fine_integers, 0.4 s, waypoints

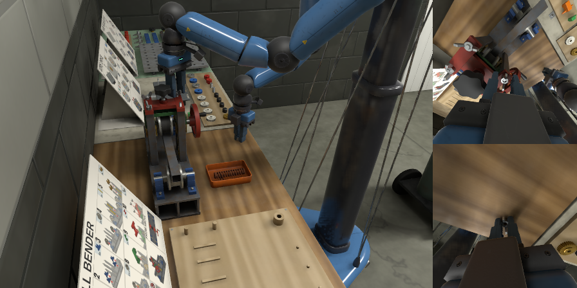R 317 -140 14, 0 0 -100, 59 -81 0, 15. L 570 -34 290, 0 0 -100, -80 -60 0, 30. Base. Camera 692 954 758, -21 -80 -56, -97 24 1
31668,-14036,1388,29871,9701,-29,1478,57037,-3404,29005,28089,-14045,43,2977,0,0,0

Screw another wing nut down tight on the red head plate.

31700,-14102,3537,29866,9704,-6,0,56858,-3487,29075,28135,-14068,273,3777,-6,-5,-2
